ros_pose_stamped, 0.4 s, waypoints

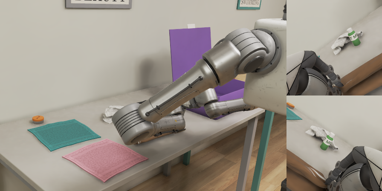R 560 -91 60, 25 5 -97, 97 0 25, 0, tips 19 51 132, 27 59 136, 6 57 135, -11 52 131. L 553 122 63, 24 -5 -97, -97 0 -24, 0, tips 19 -49 132, 28 -59 135, 6 -58 134, -11 -54 131. Base. Camera -357 1099 667, 66 -69 -31, -71 -71 7
right_pose: {position: {x: 0.5602, y: -0.0914, z: 0.0597}, orientation: {x: 0.699, y: 0.703, z: 0.106, w: 0.071}}
right_gripper: {position: 0.0000}
right_thumb: {thumb_x: 0.0189, thumb_y: 0.0514, thumb_z: 0.1316}
right_index: {index_x: 0.0267, index_y: 0.0592, index_z: 0.1359}
right_middle: {middle_x: 0.0064, middle_y: 0.0569, middle_z: 0.1346}
right_ring: {ring_x: -0.0111, ring_y: 0.0519, ring_z: 0.1314}
left_pose: {position: {x: 0.5526, y: 0.1218, z: 0.0627}, orientation: {x: -0.699, y: 0.704, z: -0.104, w: 0.069}}
left_gripper: {position: 0.0000}
left_thumb: {thumb_x: 0.0185, thumb_y: -0.0492, thumb_z: 0.1317}
left_index: {index_x: 0.0277, index_y: -0.0587, index_z: 0.1353}
left_middle: {middle_x: 0.0058, middle_y: -0.0578, middle_z: 0.1342}
left_ring: {ring_x: -0.0110, ring_y: -0.0535, ring_z: 0.1312}
base: {forward: 0.0000, left: 0.0000, turn_left: 0.000}

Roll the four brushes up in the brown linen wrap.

right_pose: {position: {x: 0.5479, y: -0.0929, z: 0.0576}, orientation: {x: 0.694, y: 0.699, z: 0.136, w: 0.102}}
right_thumb: {thumb_x: 0.0229, thumb_y: 0.0816, thumb_z: 0.1135}
right_index: {index_x: 0.0201, index_y: 0.0358, index_z: 0.1248}
right_middle: {middle_x: 0.0058, middle_y: 0.0463, middle_z: 0.1294}
right_ring: {ring_x: -0.0111, ring_y: 0.0518, ring_z: 0.1314}
left_pose: {position: {x: 0.5391, y: 0.1226, z: 0.0600}, orientation: {x: -0.694, y: 0.700, z: -0.137, w: 0.100}}
left_thumb: {thumb_x: 0.0226, thumb_y: -0.0795, thumb_z: 0.1135}
left_index: {index_x: 0.0204, index_y: -0.0373, index_z: 0.1251}
left_middle: {middle_x: 0.0056, middle_y: -0.0478, middle_z: 0.1293}
left_ring: {ring_x: -0.0110, ring_y: -0.0534, ring_z: 0.1312}
base: {forward: 0.0000, left: 0.0001, turn_left: 0.000}
